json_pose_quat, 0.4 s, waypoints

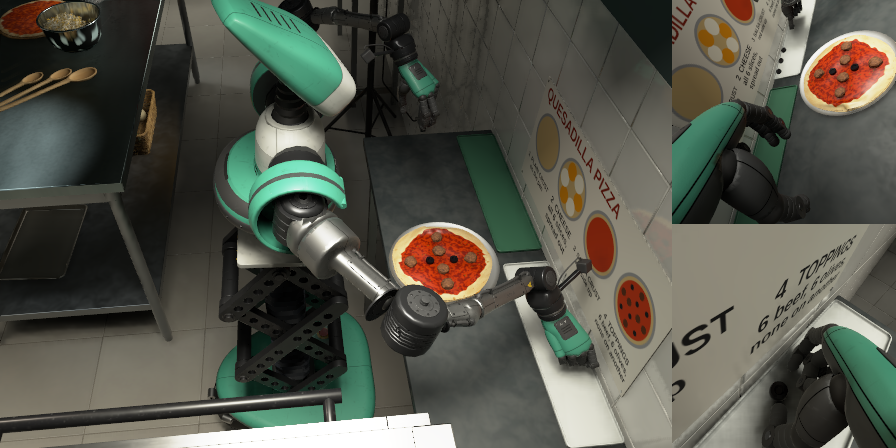R 603 -376 17, 33 14 -93, 33 -94 -2, 23, tips 16 20 106, 17 73 107, 7 43 74, -10 40 66, -21 39 60. L 330 190 236, 1 1 -100, -59 81 0, 62, tips 15 -8 124, 24 -85 125, 6 -86 125, -9 -40 66, -21 -39 59. Base. Camera 33 -1015 1162, 6 68 -73, 100 -9 -1
{"right": {"position": [0.603, -0.376, 0.017], "rotation": [0.041, -0.970, -0.162, -0.177], "gripper": 0.023, "thumb": [0.016, 0.020, 0.106], "index": [0.017, 0.073, 0.107], "middle": [0.007, 0.043, 0.074], "ring": [-0.010, 0.040, 0.066], "little": [-0.021, 0.039, 0.060]}, "left": {"position": [0.330, 0.190, 0.236], "rotation": [0.006, -0.308, 0.951, 0.001], "gripper": 0.062, "thumb": [0.015, -0.008, 0.124], "index": [0.024, -0.085, 0.125], "middle": [0.006, -0.086, 0.125], "ring": [-0.009, -0.040, 0.066], "little": [-0.021, -0.039, 0.059]}, "base": [0.000, 0.000, 0.000]}

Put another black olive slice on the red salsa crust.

{"right": {"position": [0.604, -0.376, 0.015], "rotation": [0.040, -0.970, -0.162, -0.178], "gripper": 0.019, "thumb": [0.016, 0.023, 0.106], "index": [0.017, 0.071, 0.107], "little": [-0.021, 0.039, 0.059]}, "left": {"index": [0.024, -0.086, 0.125], "ring": [-0.010, -0.040, 0.065], "little": [-0.020, -0.039, 0.059]}, "base": [0.000, 0.000, 0.001]}
